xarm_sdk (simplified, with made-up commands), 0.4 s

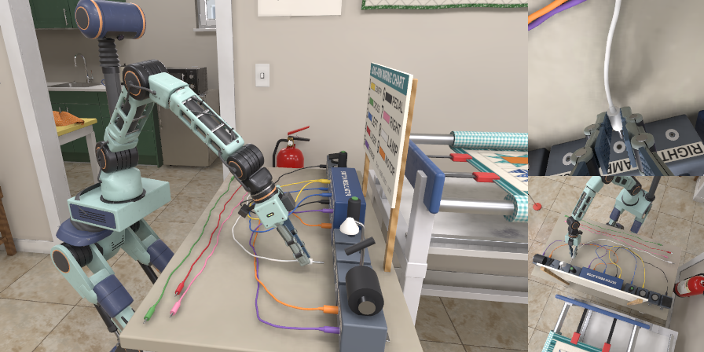R 707 -99 50, 48 13 -87, -27 96 -1, 14. Base. Camera 918 -838 548, -37 86 -35, 92 39 0
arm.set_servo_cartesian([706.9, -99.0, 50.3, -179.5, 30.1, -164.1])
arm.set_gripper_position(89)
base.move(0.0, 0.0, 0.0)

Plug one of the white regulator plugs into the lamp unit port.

arm.set_servo_cartesian([729.2, -103.7, 50.1, -179.6, 30.0, -164.2])
arm.set_gripper_position(1)
